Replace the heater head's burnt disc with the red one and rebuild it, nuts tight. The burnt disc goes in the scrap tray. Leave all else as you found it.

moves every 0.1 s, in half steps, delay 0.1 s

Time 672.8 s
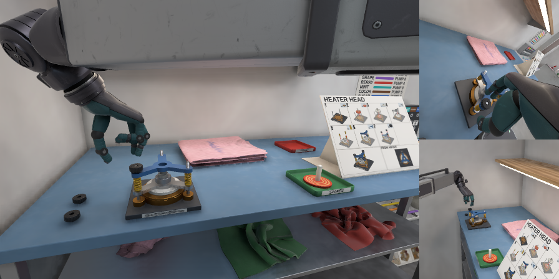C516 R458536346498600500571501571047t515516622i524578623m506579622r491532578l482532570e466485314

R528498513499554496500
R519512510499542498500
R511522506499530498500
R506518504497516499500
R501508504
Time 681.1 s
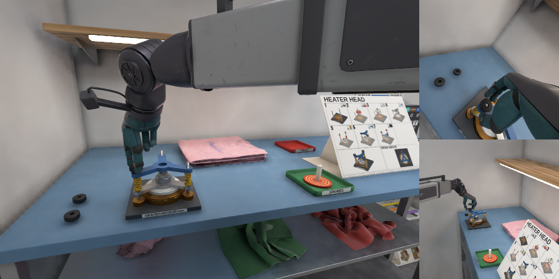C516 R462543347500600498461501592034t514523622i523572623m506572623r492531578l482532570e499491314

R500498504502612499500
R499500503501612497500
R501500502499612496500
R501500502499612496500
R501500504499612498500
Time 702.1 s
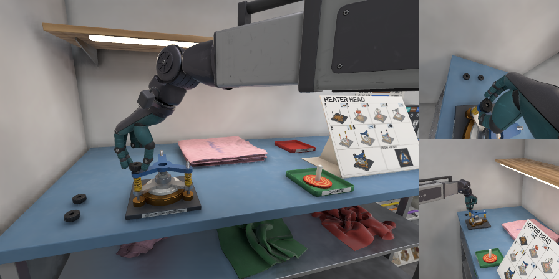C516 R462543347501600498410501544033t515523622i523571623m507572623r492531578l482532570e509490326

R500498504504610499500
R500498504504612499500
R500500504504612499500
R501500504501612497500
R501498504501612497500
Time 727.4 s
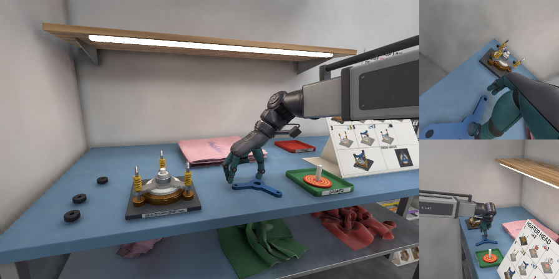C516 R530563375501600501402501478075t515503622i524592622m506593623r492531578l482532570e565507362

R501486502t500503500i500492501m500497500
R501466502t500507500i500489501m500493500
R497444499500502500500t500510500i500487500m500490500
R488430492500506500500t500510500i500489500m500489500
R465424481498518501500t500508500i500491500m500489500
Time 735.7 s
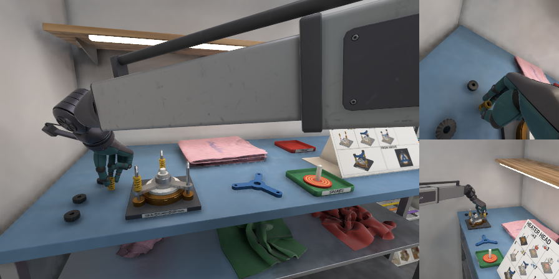C516 R436564368492600498513503599012t515533622i524560622m506560623r492529569l483531562e463509331

hold
hold
R503502501500498500500t500502499m500498499r499500500l500500501
R503502501500496500500t500499500m499500500r500500501l501500500
Ri500501500m500501500r500500499l501500500
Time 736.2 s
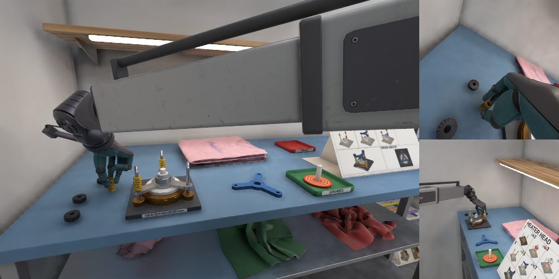C516 R436565368492600498512503599012t515533622i524560622m506559623r492529570l483531562e463509331

R501500504r500500499l501500500
Rt500499500i500502500m500502500
R501496502i500502500m500502500
R503484501t500495500i500505500m500505500r500500501l500500501
R503468501t500492500i500508500m500509500r500501503l500500502
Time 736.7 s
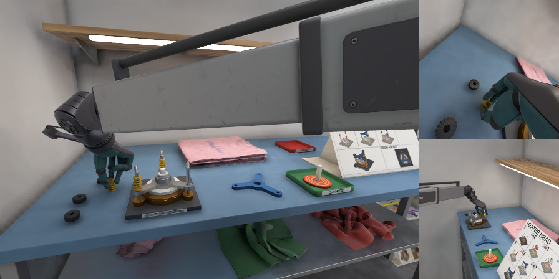C516 R436565368492600498511503599015t515531622i524562623m506562623r492529570l483530562e463509331

R503446501t500492500i500509500m500510500r499502504
R503426503r499502504l500500502
R513410506501502497500l500501502
R527404509500502496500r500500504l500502507
R553420514502502493500
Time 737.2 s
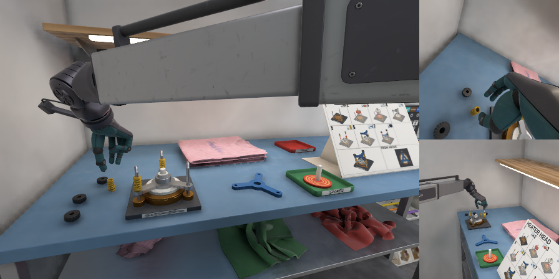C516 R437549368493600498512503599034t515523622i524572623m506573623r491531575l483531564e464495331

R576442520502502493500l500501503
R592470522502500493500l500501502
R597488524502500493500
R589498524
R572504519500500496500l500500501
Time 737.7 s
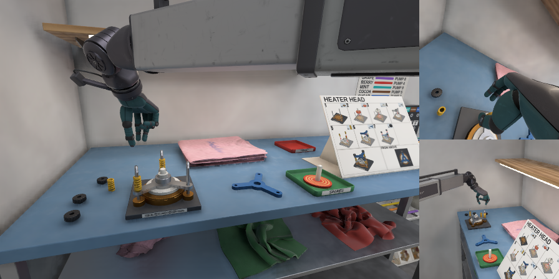C516 R457535373498600500513501599035t515522622i524572623m506573623r491531578l482532570e481484333

R551520515
R534536510
R517540506
R505538502
R501524502
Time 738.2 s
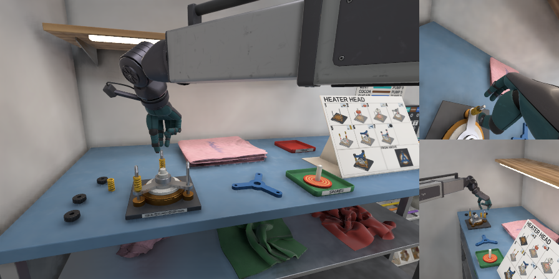C516 R470542376500600500512500599035t515522622i524572623m506573623r491531578l482532570e491490335

hold
R503502501
hold
hold
hold
R501506502t500504500i500497500m500497500
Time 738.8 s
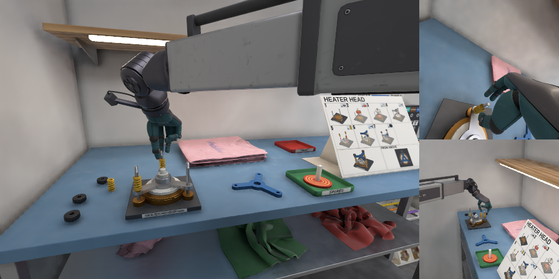C516 R470545376500600500513500599035t515522622i524572623m506573623r491531578l482532570e491492335

R501514502t500505500i500495500m500496500
R501518502t500505500i500495500m500496500
R503520503t500504500i500495500m500496500
R503518503t500504500i500495500m500496500
R501516502t500504500i500495500m500496500
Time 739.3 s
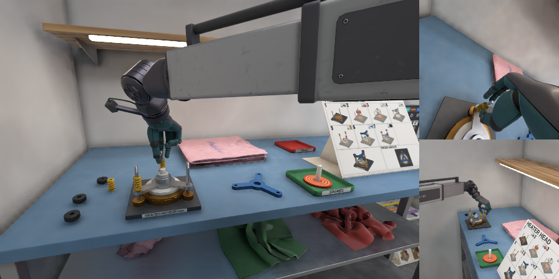C516 R470549376500600500513500599023t515528622i524566623m506567623r491531578l482532570e491496335

R501512502t500504500i500495499m500496500
R501508502t500504500i500495499m501496500
Rt500504500m501496500
Rt500504500i500499500m500496500
R503500501t500499500m499500500
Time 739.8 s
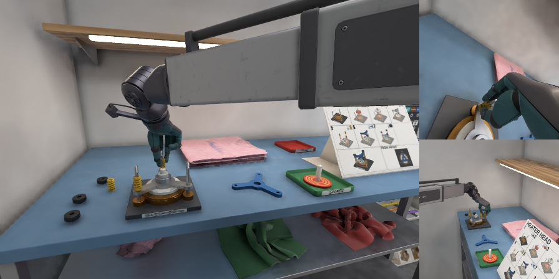C516 R470552376500600500513500599012t515533622i524559622m507562623r491531578l482532570e491498335

Ri500499500m500501500
Ri500495499
hold
Ri500494499
Rt500506498i499498499m500497499r500500499
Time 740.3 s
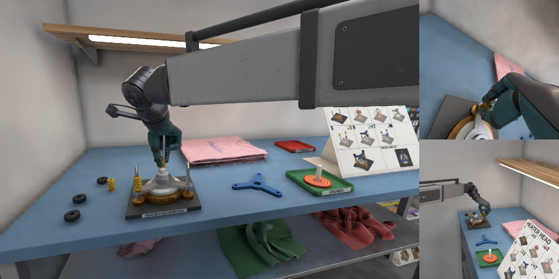C516 R470552376500600500513500599013t515532622i525556622m507563623r491531578l482532570e491498335

R501496502t501507498r500499496l501500497
R501484502t501507498m500497499l501499496
R503472501i499498499r500499496
R503462501i499496499m500497499r500499496l501499497
R501456504t501507498r500499496l501500497
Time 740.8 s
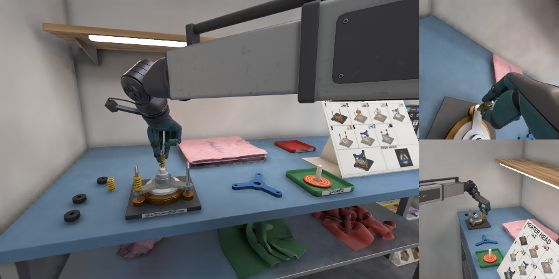C516 R470548376500600500512500599010t515534622i524557622m507561623r492530575l483531566e491496335

R501452504r500499496l501500497
R503452501r500499496l501500497
R503450501m499497499r500500496
R506454500
R526466496
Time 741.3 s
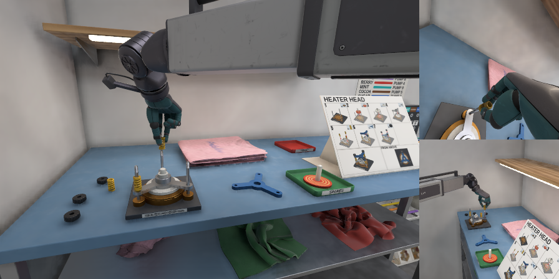C516 R470535376500600500513500599010t515533622i524556621m506561623r492529570l483531561e492485335

R552482491r500500497
R573492484
R587496481
R596500478t501508498l501500500
R598508477t501509498i499496499m500497499r500500497
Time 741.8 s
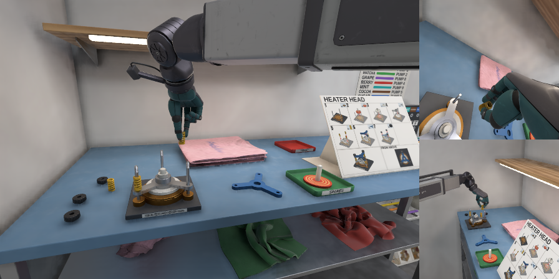C516 R487531372500600500512500599010t515533622i524556621m506561623r492529568l483531561e506481331

R595526478i499495499m500496499l501500499
R585546482t501510497r499500496l500500498
R560572489
R535590495m500496498r500500497l500500499
R514592499
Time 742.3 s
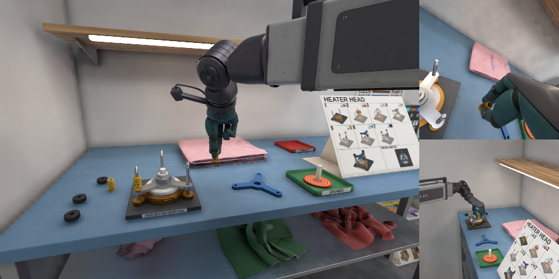C516 R508543366500600500512500599009t514534622i524555621m506560623r492529565l483531558e527489324

R506584500
R503564501
R501544502
R501524502
R501508502t502507498i499497499m500497499
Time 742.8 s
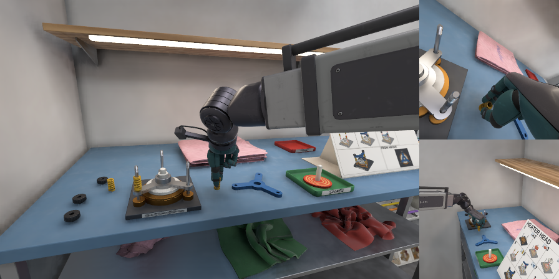C516 R509561366500600500513500599009t514534622i524555621m506560623r492529565l483531557e528505323

Rr499501500l501500502
hold
Rr499501501l501500503
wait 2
R501504504497500499500
R501510504497500497500
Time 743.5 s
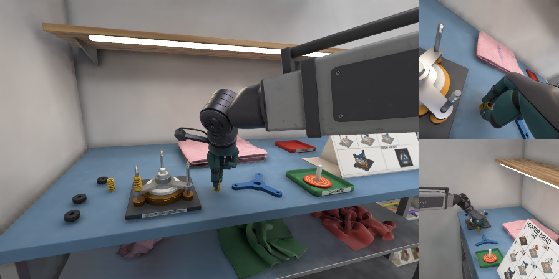C516 R509562366500600500513500599009t515534622i524555621m506560623r492530567l483531560e528506323

R501510502
R501508502
R501506502
R501504502
R501502502
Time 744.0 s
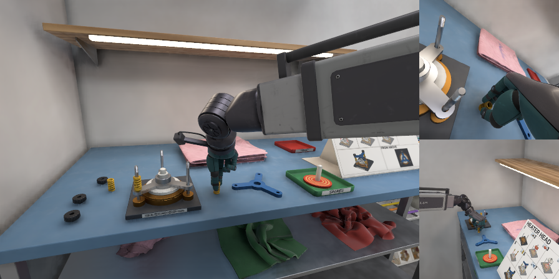C516 R509564366502600498513501599009t515534622i524555621m506560623r492530567l483531560e527507324

hold
hold
hold
hold
R501502504
hold
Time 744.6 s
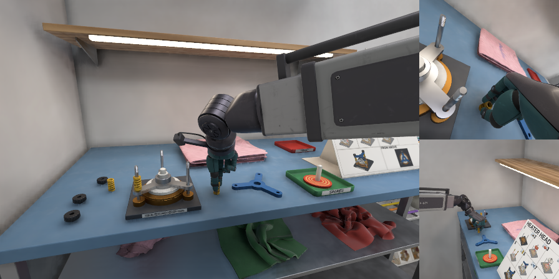C516 R509564366502600499513501599009t515534622i524555621m506560623r492530567l483531560e527508324

Rt500507497
Rt500508497
hold
Rt501506498i500498499m500498499r500500499
R503500501500498500500t501502500i500499500m500499500r500500499l500500501
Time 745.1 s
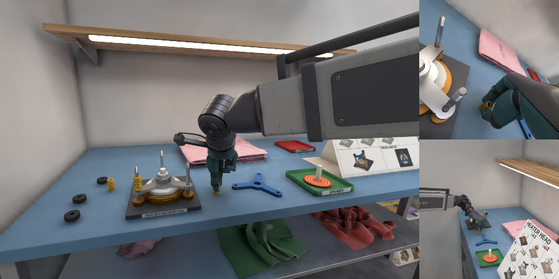C516 R509565366502600499513501599009t514534622i524555621m506560623r492530567l483531560e527508324

R503500501500496500500t500499500i500501500m500501500r500500499l500500499
Rr499500500l500500499
Rt500499500i500501500m500501500r499500500l501500500
Rt500499500i500501500m500501500r500500501
R501498504t500497500i500503501m500503500r501500500
R501488504t501494500i499509501m500507500r500500503l500500502
R503472501t501492500i500513501m500510500l500500502
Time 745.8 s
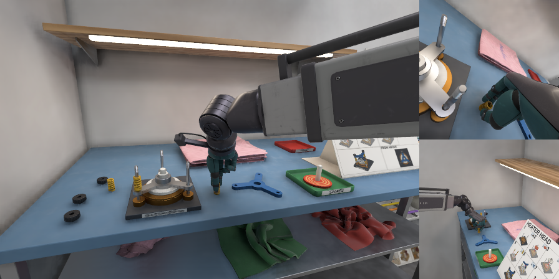C516 R509564366502600499511501599014t514531622i524558622m506563623r492530568l483530559e528508324

R503452501t501492500i500512501m500509500r499500503l500501508
R501436502500502500500t500496500m500504500r500501503
R494420500500504500500i500503499r500501503
R483412496500504500500r500501503l500502504
R463420487500508500500r500501503l500501502
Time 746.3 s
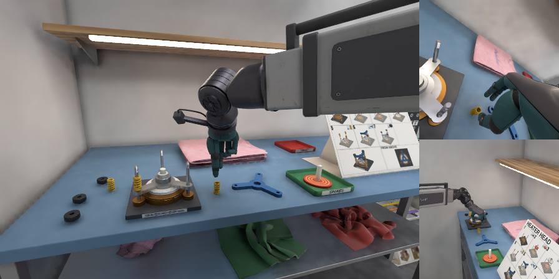C516 R508550366502600499512501599035t515522622i524572623m506573623r492531573l482531566e528496324

R441436476500512500500l500501502
R422462470501514502500r500500502l500501502
R412482468501514502500
R410494466501514502500
R410498466499514503500
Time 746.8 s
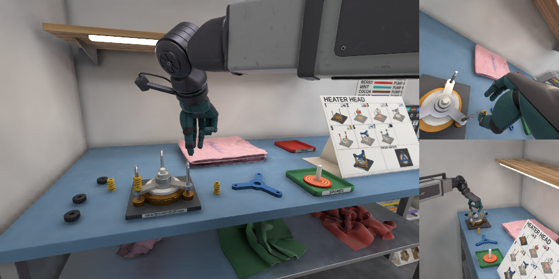C516 R492536359501600500523500597035t515522622i524572623m506573623r492531577l481533570e510485319

R412500468499514503500
R417500468500514500500
R430500474500512500500
R443504479498508501500
R463520487498506501500
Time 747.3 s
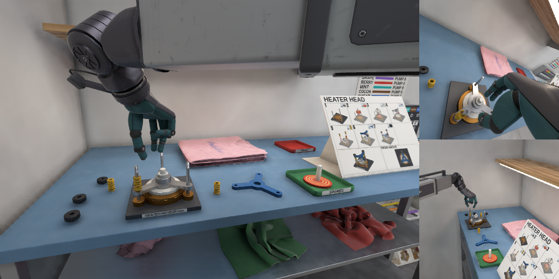C516 R468536350500600500535499594035t515522622i524572623m506573623r492531578l481533570e485485313

R478536493
R490540497
R498536501
R501520502
R501508502
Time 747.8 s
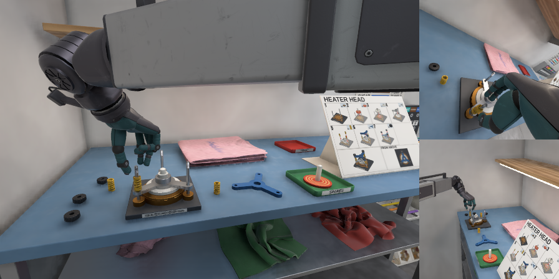C516 R462544347500600500538500593035t515522622i524572623m506573623r492531578l481533570e479492312

hold
R503500503
hold
hold
hold
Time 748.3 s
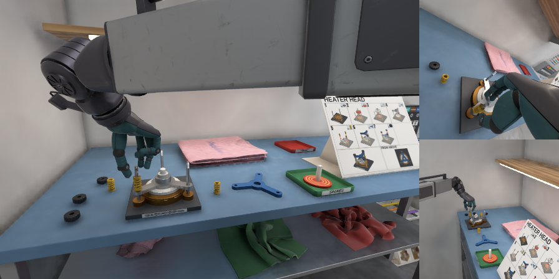C516 R462545348500600500538500593035t515522622i524572623m506573623r492531578l481533570e479492312

R501506502t500504500i500498500m500497500l501500501
R501514504t500506500i500497500m500495500
R501518504t500506500i500497500m500495500
R501520504t500505500i500497500m500495500
R501520502t500505500i500497500m500495500
R501516502t500505500i500497500m500495500
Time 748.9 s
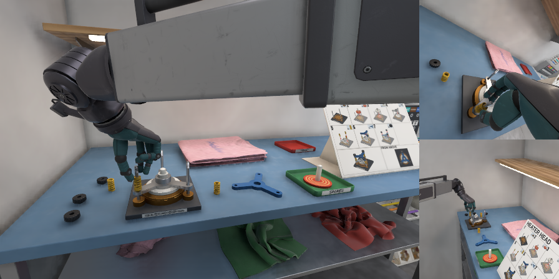C516 R462549348500600500538500593024t515529622i524569623m506567623r492531578l482533570e479496312

R501510502t500505500i500497500m500495500
R503506503t500505500i500497500m500495500
R503504503t500500499i500497500m500495500
Rt500499499i500497500m500495500
Ri500497500m501500500
